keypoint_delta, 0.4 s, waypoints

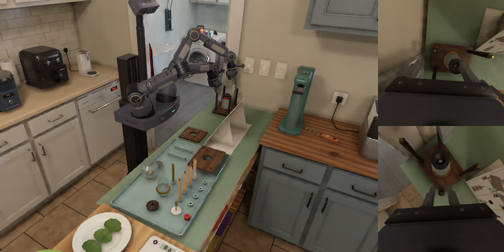R 231 782 1811, 33 92 19, 50 0 -86, 31. L 357 757 1896, 18 98 -9, -45 0 -89, 94. Base. Camera 1817, 1 51 86, 100 -2 0

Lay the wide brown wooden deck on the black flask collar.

R487450461 L494496482 B500500500
